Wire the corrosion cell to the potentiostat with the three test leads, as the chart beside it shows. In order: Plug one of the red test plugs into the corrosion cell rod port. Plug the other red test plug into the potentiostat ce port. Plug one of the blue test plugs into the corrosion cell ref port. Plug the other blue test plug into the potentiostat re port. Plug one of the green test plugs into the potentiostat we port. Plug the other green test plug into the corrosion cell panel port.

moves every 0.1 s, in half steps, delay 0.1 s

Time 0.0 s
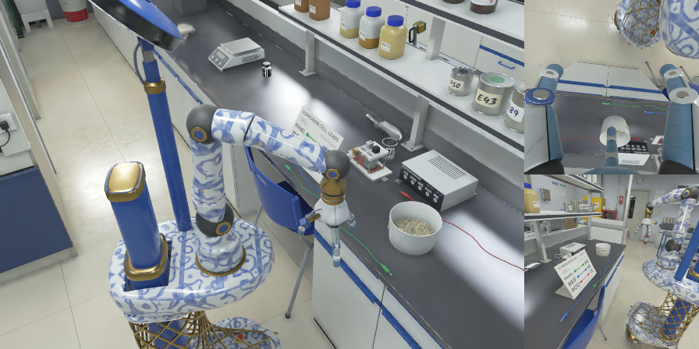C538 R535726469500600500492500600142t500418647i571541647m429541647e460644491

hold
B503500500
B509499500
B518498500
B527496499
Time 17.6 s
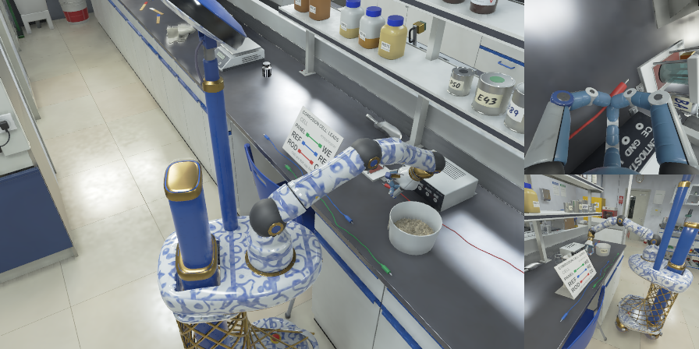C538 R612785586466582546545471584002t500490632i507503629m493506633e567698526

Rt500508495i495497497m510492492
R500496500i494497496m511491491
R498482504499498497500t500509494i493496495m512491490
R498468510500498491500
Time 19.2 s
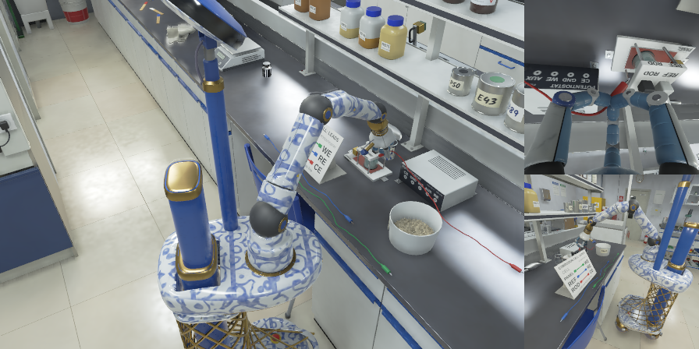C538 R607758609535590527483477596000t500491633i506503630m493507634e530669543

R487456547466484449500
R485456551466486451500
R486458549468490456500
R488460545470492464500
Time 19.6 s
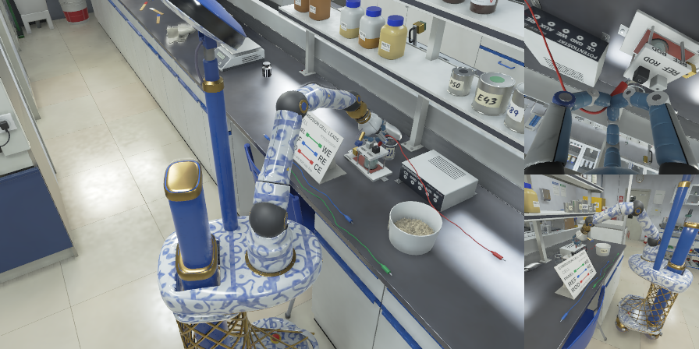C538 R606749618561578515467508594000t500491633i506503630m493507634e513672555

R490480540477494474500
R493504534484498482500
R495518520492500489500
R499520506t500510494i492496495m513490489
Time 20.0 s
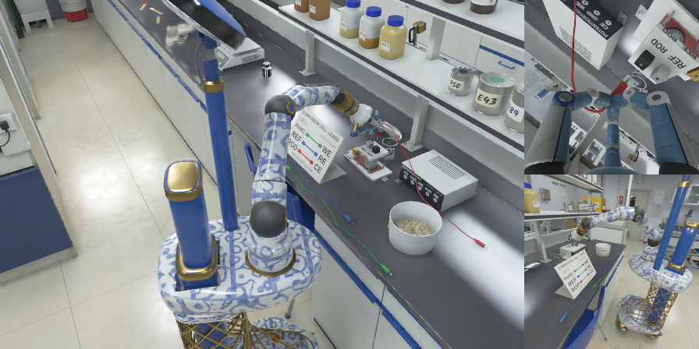C538 R604744627574567506466530589000t500491633i506503630m493507634e506681564

R500514500499500497500
hold
Rt500510493
hold
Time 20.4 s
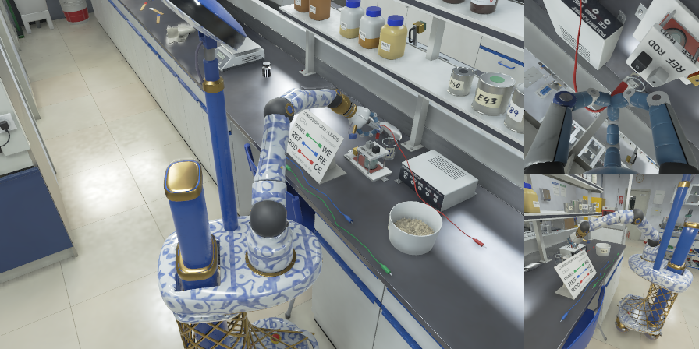C538 R604747628576565505467532589000t500492634i506503630m493507634e505684566

R501502498
R499508497501500498500
R499514497504500495500
R499522497505500494500
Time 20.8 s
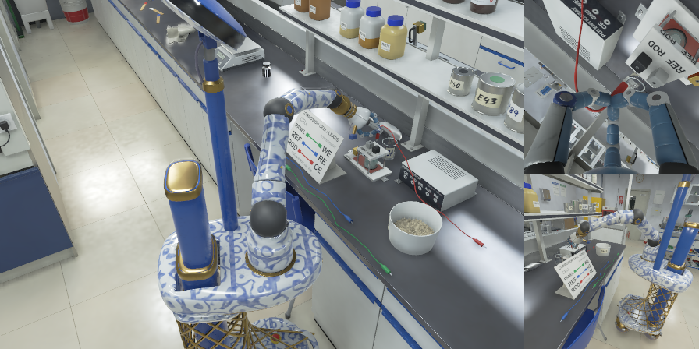C538 R604748628576565505467532589000t500492634i506503630m493507634e505684566

R499524497503500493500
R499518497
R499508497501500498500
hold
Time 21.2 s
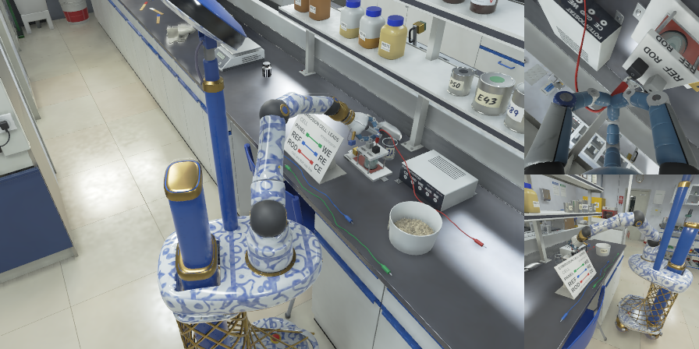C538 R604752627579561506469531590000t500492634i506503630m493507634e502686567

hold
hold
hold
R500500500
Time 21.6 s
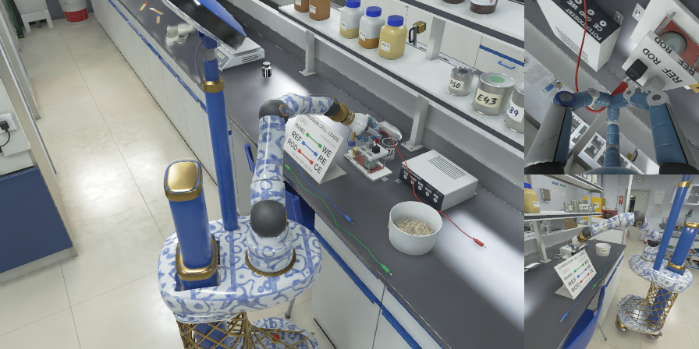C538 R604752627579561507469531590000t500492634i506503630m493507634e501686568

R500502500
R500506500
R500508500
R500508500
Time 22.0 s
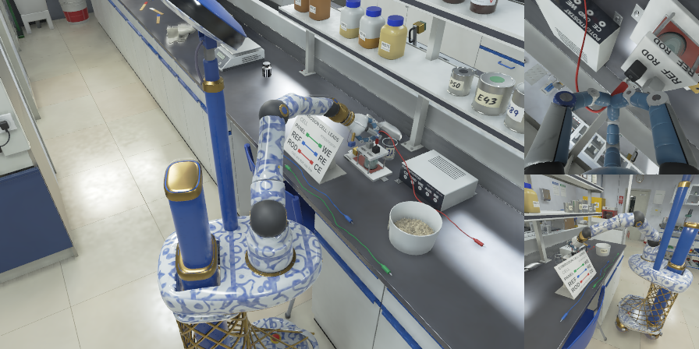C538 R604753627579561506469531590000t500492634i506503630m493507634e501686568

R500508500
R501508498
R500510500
R500510500t500511492i491495493m514489487
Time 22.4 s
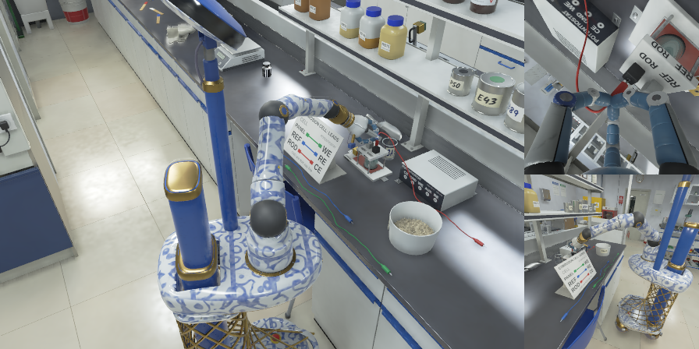C538 R604755627579561506469531590000t500492634i506503630m493507634e501687568

R500512500t500512491i489494492m516488486
R502512501t500513490i488493490m517487484
R502514501m518487483
R502516501
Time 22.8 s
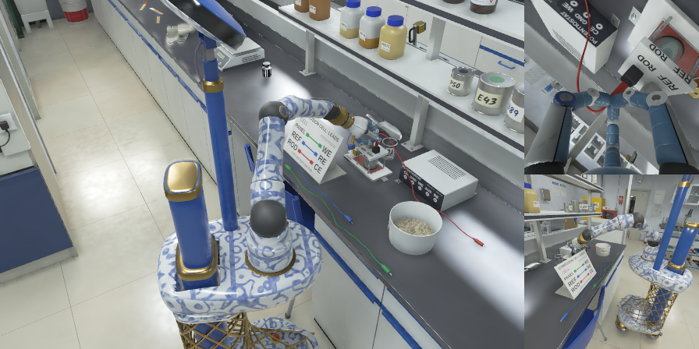C538 R604756627579561507469531590000t500492634i506503630m493507635e501688569

R502518501
R502522501498500499500
R502522501
R502520501
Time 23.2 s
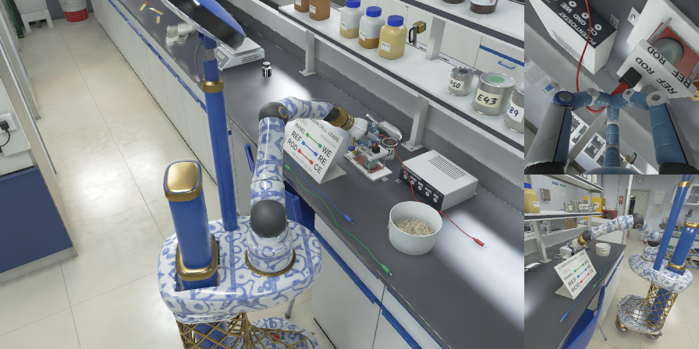C538 R604757627580560506469532590000t500491633i505503630m493506634e501689569

hold
hold
R503512499
R503504499
R503498499
